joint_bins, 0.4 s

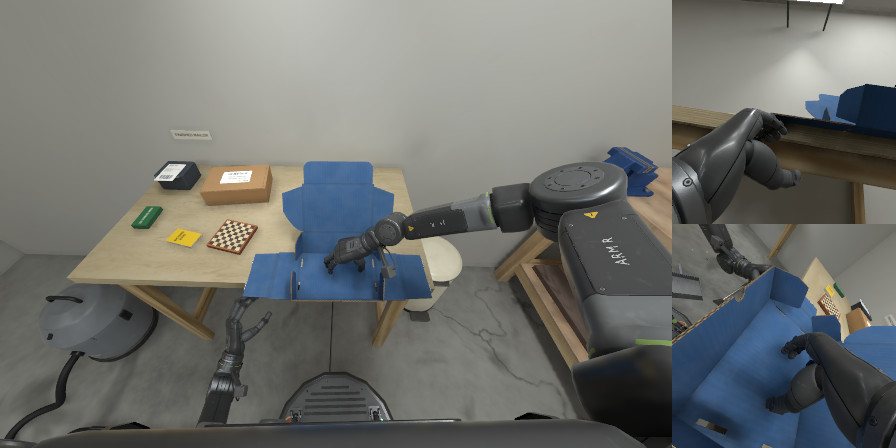R joints 89 28 -126 93 -67 19 134, 425 -40 878, 10 0 -100, 3 100 0, 75, tips 14 4 125, 23 95 126, 6 94 125, -10 41 64, -22 39 59. L joints -12 1 16 57 154 -75 -115, 343 223 800, 79 -61 -8, -41 -42 -81, 60, tips 15 -10 125, 21 -84 126, 4 -84 125, -12 -85 122, -27 -87 109. Torso joints 390. Base. Head -1 48. Camera 68 0 1480, 67 -1 -74, -2 -100 0

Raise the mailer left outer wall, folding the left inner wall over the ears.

128 128 128 128 128 128 128 207 128 128 128 128 128 128 128 128 128 128 128 128 128 128 128 117 123 131 157 128 143 133 161 128 128 128 128 128 128 128 128 128 128 128 128 128 128 128 128 128 128 128 128 128
